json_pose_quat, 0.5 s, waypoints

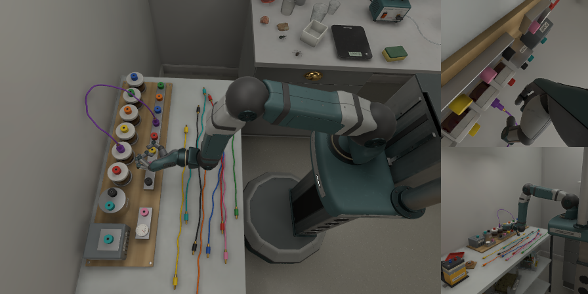R 706 -43 130, 79 -61 -5, 62 79 4, 17, tips 17 25 107, 17 69 107, 6 44 73. Base. Camera 477 358 994, -5 -44 -90, -100 -1 6
{"arm": {"position": [0.706, -0.043, 0.130], "rotation": [0.656, 0.248, 0.681, -0.212], "gripper": 0.017, "thumb": [0.017, 0.025, 0.107], "index": [0.017, 0.069, 0.107], "middle": [0.006, 0.044, 0.073]}, "base": [0.000, 0.000, 0.000]}

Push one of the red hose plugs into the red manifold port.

{"arm": {"position": [0.572, -0.025, 0.140], "rotation": [0.606, 0.306, 0.721, -0.138], "gripper": 0.016, "middle": [0.006, 0.044, 0.074]}}
